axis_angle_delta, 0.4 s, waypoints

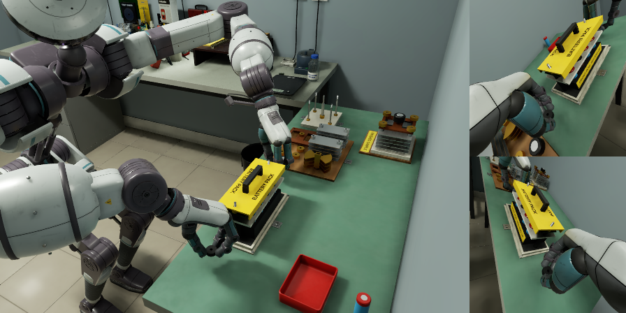R 702 -201 55, 0 0 -100, 75 66 -1, 15, tips 21 40 153, 34 75 154, 9 76 154. L 711 172 54, 1 1 -100, -84 54 0, 17, tips 22 -39 153, 33 -76 155, 8 -77 155. Base. Camera 1040 -680 674, -40 74 -54, 89 45 -5

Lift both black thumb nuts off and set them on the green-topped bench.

right position: 0.0 0.0 -3.2; rotation: 0.02 -0.08 -1.00 6.1; gripper: 0.1; thumb: 0.1 0.8 -0.2; index: -0.1 -0.5 -0.1; middle: 0.0 -0.3 -0.1
left position: 0.0 -0.1 -3.2; rotation: -0.09 0.00 -1.00 6.0; gripper: 0.3; thumb: 0.1 -0.9 -0.2; index: -0.1 0.5 -0.1; middle: 0.0 0.4 -0.2
base: 0.0 0.0 0.1
